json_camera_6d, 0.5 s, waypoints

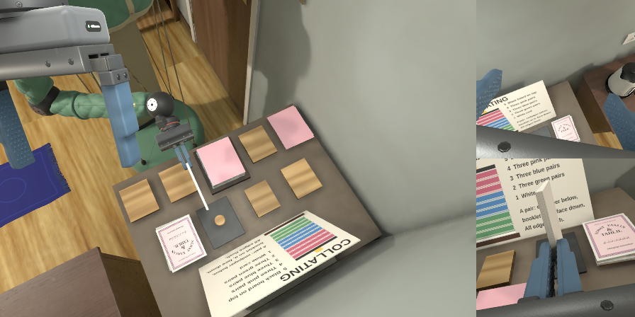R -157 20 934, 42 91 -8, -90 40 -17, 5. L -159 -5 289, 10 92 37, -98 2 21, 110. Base. Camera 1859, 2 -38 -93
{"right": {"position": [-0.157, 0.020, 0.934], "rotation": [0.121, -0.138, -0.983, -0.900, 0.402, -0.167], "gripper": 0.005}, "left": {"position": [-0.159, -0.005, 0.289], "rotation": [-0.183, 0.382, -0.906, -0.978, 0.019, 0.206], "gripper": 0.110}, "base": [0.000, 0.000, 0.000]}

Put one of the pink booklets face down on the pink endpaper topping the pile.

{"right": {"position": [-0.118, -0.046, 0.984], "rotation": [0.824, -0.416, -0.385, -0.388, 0.082, -0.918], "gripper": 0.000}, "left": {"position": [-0.159, -0.006, 0.289], "rotation": [-0.179, 0.381, -0.907, -0.980, 0.018, 0.201], "gripper": 0.110}, "base": [0.000, 0.000, 0.000]}
